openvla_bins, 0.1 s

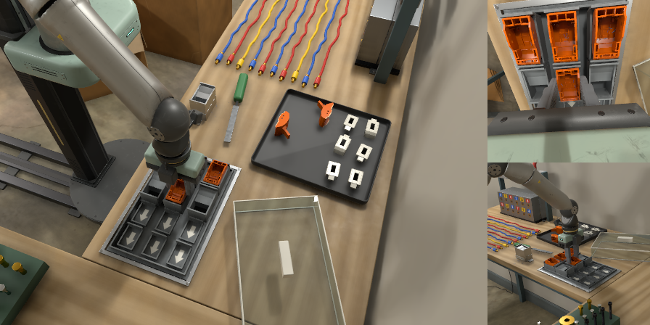R -141 51 891, -4 56 83, 94 30 -16, 35. Base. Camera 814, 2 -57 -82

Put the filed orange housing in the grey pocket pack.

128 128 128 128 128 128 70 128 128 128
